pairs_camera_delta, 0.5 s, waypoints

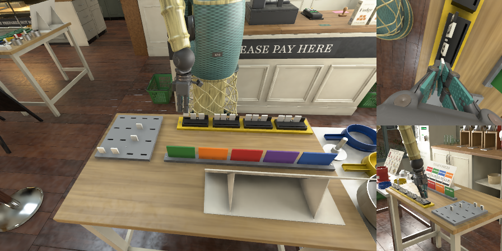R -24 -80 843, -3 79 61, -11 61 -79, 5. Base. Camera 1408, -6 -72 -69

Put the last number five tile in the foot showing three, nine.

position x=+0 y=+6 z=+6 rotation rx=+0.0 ry=+0.1 rz=-0.1 grip=-5 | base forward=+0 left=+0 turn_left=+0.0
